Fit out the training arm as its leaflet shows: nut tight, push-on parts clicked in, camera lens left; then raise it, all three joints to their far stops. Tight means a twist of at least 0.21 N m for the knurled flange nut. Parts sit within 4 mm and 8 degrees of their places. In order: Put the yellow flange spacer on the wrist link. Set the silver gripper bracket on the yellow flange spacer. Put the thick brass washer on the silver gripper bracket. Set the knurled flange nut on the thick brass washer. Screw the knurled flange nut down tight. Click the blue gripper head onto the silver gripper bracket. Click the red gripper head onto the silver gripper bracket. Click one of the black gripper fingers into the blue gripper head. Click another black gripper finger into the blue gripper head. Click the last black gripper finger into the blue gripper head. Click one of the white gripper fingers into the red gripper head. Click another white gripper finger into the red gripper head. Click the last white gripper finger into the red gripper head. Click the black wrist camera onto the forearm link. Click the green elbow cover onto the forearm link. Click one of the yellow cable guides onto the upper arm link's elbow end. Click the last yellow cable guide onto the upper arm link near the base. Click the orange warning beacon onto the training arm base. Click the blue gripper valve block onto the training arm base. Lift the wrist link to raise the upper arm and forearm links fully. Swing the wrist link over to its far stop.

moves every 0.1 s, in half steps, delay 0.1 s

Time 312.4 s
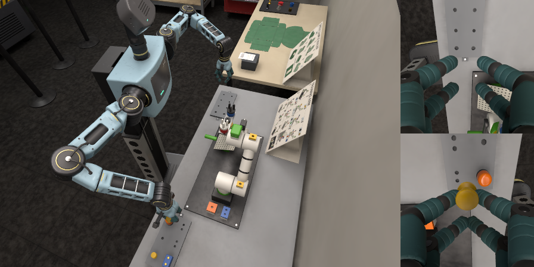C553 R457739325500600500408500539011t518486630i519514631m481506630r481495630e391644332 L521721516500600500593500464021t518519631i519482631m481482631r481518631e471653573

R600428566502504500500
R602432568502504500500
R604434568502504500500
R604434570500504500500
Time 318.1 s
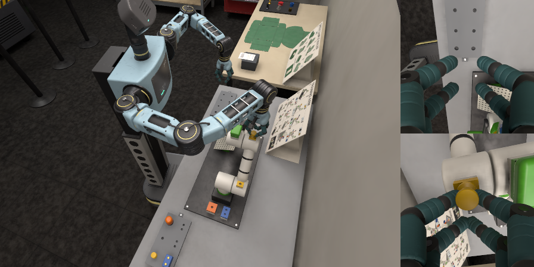C553 R547693395500600500414500552009t518488630i519513630m481505630r481496630e482648355 L521721517500600500593500464021t518519631i519482631m481482631r481518631e470653573

R498518498
R498520498
hold
hold
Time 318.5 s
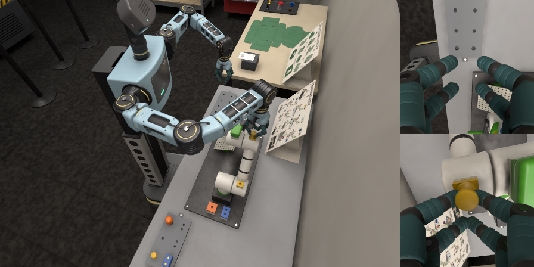C553 R547693396500600500414500552009t518487629i519512630m481505630r481496630e482648356 L521721517500600500593500464021t518519631i519482631m481482631r481518631e471653573

R498510496t500517492i500474486m500475484r500525484
R498506496t500506498i500491497m500491496r500509496
Rt500499500i500501500m500501500r500499500
R498506498t500497500i500503500m500503500r500497500
R498506498t500495500i500505500m500505500r500495500
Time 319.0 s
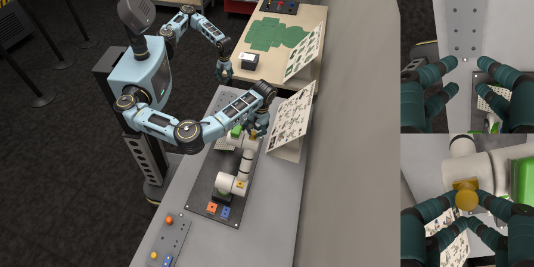C553 R547693396500600500414500552011t518486629i519513630m481506630r481495630e482648356 L521721517500600500593500464021t518519631i519482631m481482631r481518631e471653573

Rt500487501i500512501m500515500r500484500
Rt500485502i500515502m500515501r500484501
Rt500489502i500515502m500513501
Rt500500501i500506501r500493500
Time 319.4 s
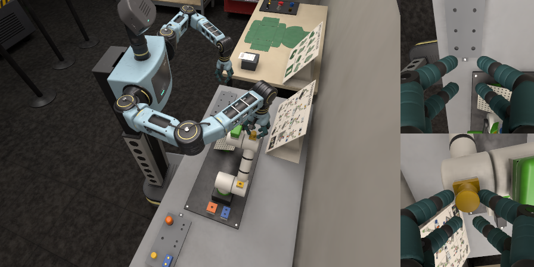C553 R547694395500600500414500552031t518475630i519522630m481517631r481483631e482648356 L521721517500600500593500464021t518519631i519482631m481482631r481518631e471653573

R496490500i500499500
R496474500i500496500r500498500
R496458498
R496444496
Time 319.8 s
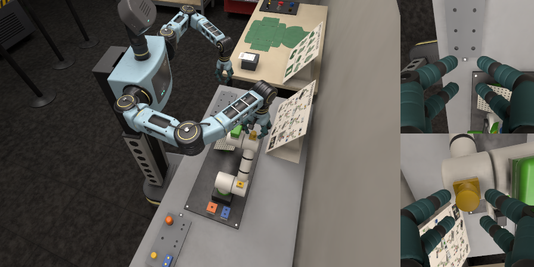C553 R547693395500600500414500552036t518475631i519527631m481524631r481476631e482648355 L521721517500600500593500464021t518519631i519482631m481482631r481518631e470653573

R487440487500496500500
R471446474500490500500
R450460455500484500500
R428480432500476500500
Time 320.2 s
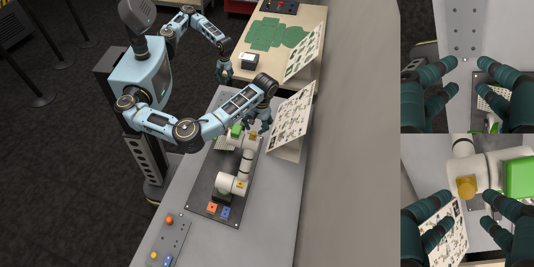C553 R546684394500600500413500550034t518475631i519525631m481524631r481476631e481644354 L521721517500600500593500464021t518519631i519482631m481482631r481518631e470653573

R409500415500470500500
R399518406500466502500
R397532404500464502500
R397544406500464502500
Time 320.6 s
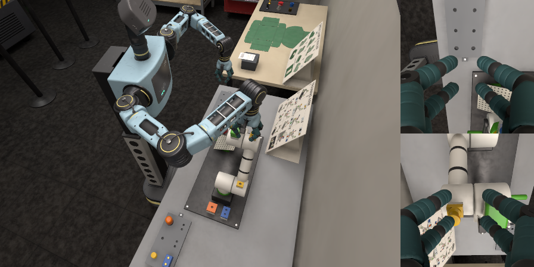C553 R533682382501600500407501536034t518475631i519525631m481524631r481476631e469645341 L521721517500600500593500464021t518519631i519482631m481482631r481518631e470653573

R399550408500462502500
R399554410500460504500 L498500500
R401558412500458504500
R401562412500458502500
